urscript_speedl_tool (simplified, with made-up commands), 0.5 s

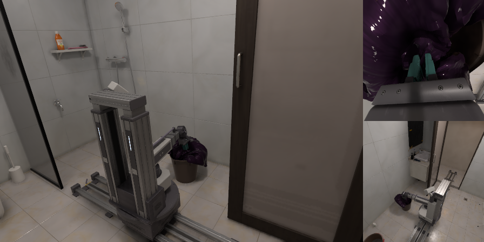R -11 918 1635, 17 99 -3, -54 6 -84, 12. Base. Camera 1228, -2 37 93, 100 5 0

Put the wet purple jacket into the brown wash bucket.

speedl(in_tool([-0.002, -0.001, 0.004, 0.00, 0.00, 0.00]), a=5)
rq_move(236)
set_base([0.000, 0.000, 0.000])
